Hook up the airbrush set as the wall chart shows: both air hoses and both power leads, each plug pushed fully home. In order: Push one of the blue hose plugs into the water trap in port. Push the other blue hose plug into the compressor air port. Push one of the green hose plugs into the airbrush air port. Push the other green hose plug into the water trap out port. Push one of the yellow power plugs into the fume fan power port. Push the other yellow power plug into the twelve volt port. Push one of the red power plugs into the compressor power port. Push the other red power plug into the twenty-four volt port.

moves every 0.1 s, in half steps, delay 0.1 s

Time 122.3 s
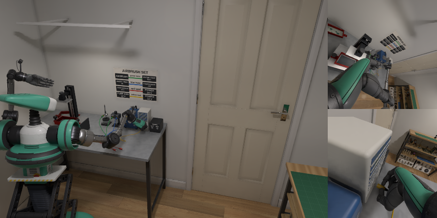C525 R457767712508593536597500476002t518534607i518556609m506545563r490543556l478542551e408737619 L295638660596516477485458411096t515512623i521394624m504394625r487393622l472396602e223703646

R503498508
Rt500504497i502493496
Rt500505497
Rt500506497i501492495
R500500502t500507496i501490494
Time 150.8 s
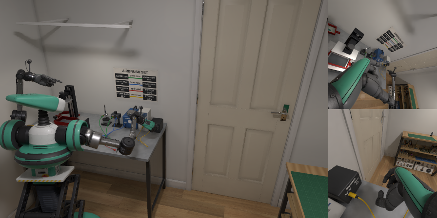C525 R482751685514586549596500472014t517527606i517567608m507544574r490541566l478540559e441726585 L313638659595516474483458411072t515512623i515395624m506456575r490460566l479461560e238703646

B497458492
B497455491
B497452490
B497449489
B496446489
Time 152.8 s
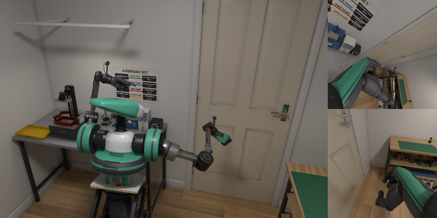C525 R623752635522586546590500456014t517527606i517567608m507544574r490541566l478540559e567726543 L452638639589516458468458415072t515512623i515395624m506456575r490460566l479461560e378703639

B496445489
B497447489
B497450490
B497453490
B497457491
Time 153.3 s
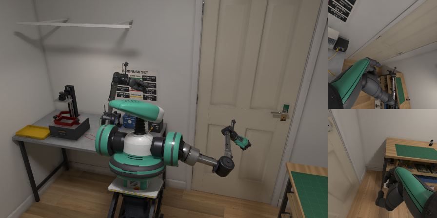C525 R651752622524586545588500453014t517527606i517567608m507544574r490541566l478540559e589726533 L480638632588516455465458416072t515512623i515395624m506456575r490460566l479461560e403703635

B497460492
B498464493
B498467493
B498472494
B498476495
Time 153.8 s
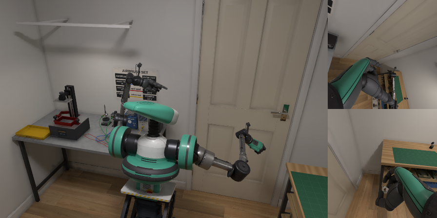C525 R672752611525586544587500450014t517527606i517567608m507544574r490541566l478540559e608726523 L501638625587516453463458417072t515512623i515395624m506456575r490460566l479461560e425703631

B499480496
B499484497
B500489498
B500493499
hold
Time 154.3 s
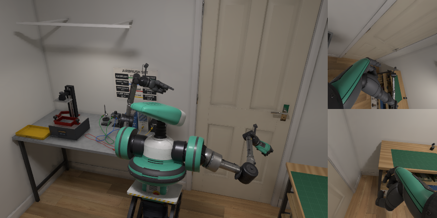C525 R681752606526586544586500449014t517527606i517567608m507544574r490541566l478540559e618726518 L511638622586516452462458418072t515512623i515395624m506456575r490460566l479461560e436703629

hold
hold
hold
hold
hold
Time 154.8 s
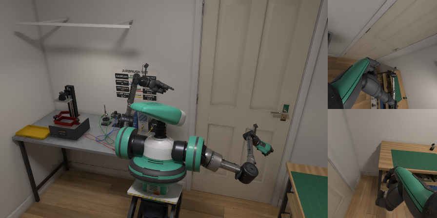C525 R681752606526586544586500449014t517527606i517567608m507544574r490541566l478540559e618726518 L511638622586516452462458418072t515512623i515395624m506456575r490460566l479461560e437703629

hold
hold
L480520504504500504500t500497501i500509502
L461544510509500509500t500491502i500514502
L441566518513500511500t500489501i500516497e428542485
L433576518513502511500t500488501i500512493e417550476
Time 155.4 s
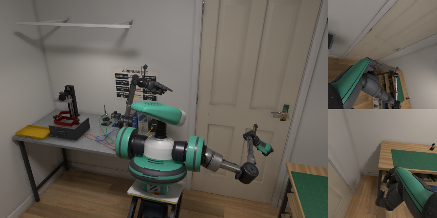C525 R681752606526586544586500449014t517527606i517567608m507544574r490541566l478540559e618726518 L507643623586520452463459417065t515509624i515403625m506456575r490460566l479461560e433706628

L427582519513502513500t500491498i500511486e410554466
L429582519513502513500t500491493i501511486e413550456
L431582519513502513500t500489485i501510490
L431580517513502513500t500489484i501510495
L429584519513502515500t500490488i501509499e436550444
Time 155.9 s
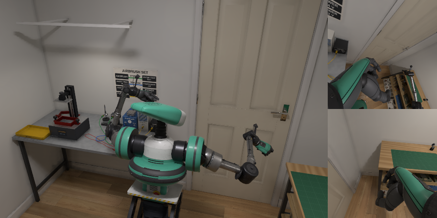C525 R681751606526586544586500449014t517527606i517567608m507544574r490541566l478540559e618726518 L489664629582534455466466412035t516491618i516424609m506456575r490460566l479461560e412720619

L429584519515502515500t501489495i501505500e431544434
L429582519515502513500t501490498i500503500
L431582517513502513500t500499499i500502499e455544432
L431582519513500515500t500497498i501507497m500500497r500499498l500499498e461540431
L431582519513500515500t500501500i500501500m500500499r500499500l500499500e472540434
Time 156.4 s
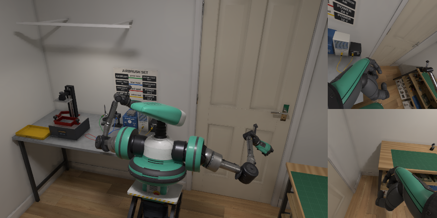C525 R681751606526586544586500449014t517527606i517567608m507544574r490541566l478540559e618726518 L471687634577548459468474409017t516476606i517432608m506456575r490460566l479461560e397733602

L429584519513502513500t501497501i500499501m500500501r500500501e475538432
L429584519513502513500t501499501i500500501m500500501r500500501e484538437
L431582519513500515500t501494498i501506498m500500498r500500498l501500498e486532437
L431582517513500515500t500499500i499500500m500500501r500500499l501501500e490528437
L431584517515502515500t500499500i499497501m500500501r500501500e498528442
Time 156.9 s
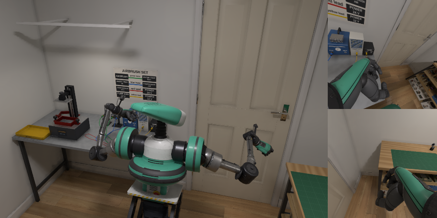C525 R681752606526586544586500449014t517527606i517567608m507544574r490541566l478540559e618726518 L452709639571561465471481406013t517474606i518436607m506456573r490459566l479460559e391743585

L431584517515502515500r500500501
L431584519513500513500
L431584519513500513500
L431586519513502513500
L433586516513502515500
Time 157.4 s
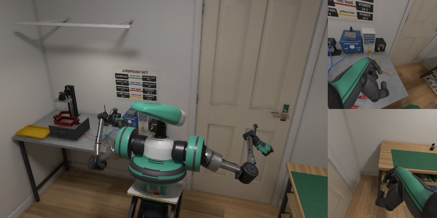C525 R681752606526586544586500449014t517527606i517567608m507544574r490541566l478540559e618726518 L434731644563573474471490405013t517473606i517433608m506457574r490460566l479461560e393751571

L439588514511500513500
L445592513511500513500
L457596510511500511500
L469596507511500509500
L486580501507500507500
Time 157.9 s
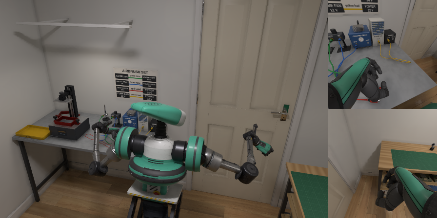C525 R681752606526586544586500449014t517527606i517567608m507544574r490541566l478540559e618726518 L418758649555582482471498404013t517473606i517433608m506457574r490460566l479461560e398757561

L498558498505500506500
L502530498
hold
hold
hold
